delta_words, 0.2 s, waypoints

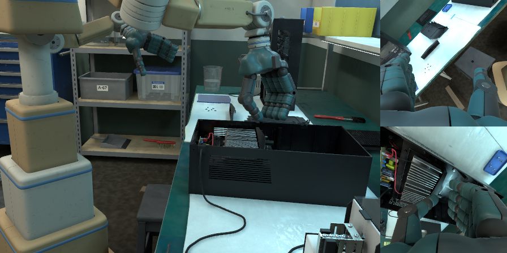R 222 265 1006, 16 98 -12, 91 -10 40, 25, tips 0 -27 180, 43 24 184, 14 24 184, -14 24 184, -43 24 184. L -143 217 1672, 70 63 -33, -65 38 -66, 156, tips 0 97 180, 43 -93 183, 14 -93 183, -14 -93 183, -43 -93 183. Camera 1225, 1 30 95, 100 -2 0

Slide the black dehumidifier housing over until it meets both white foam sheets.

R right 3 away 12 tipnear 2 ccw 9 tipright 1 open 3t500499500i500502500m500502500r500502500l500502500 L right 0 tipaway 0
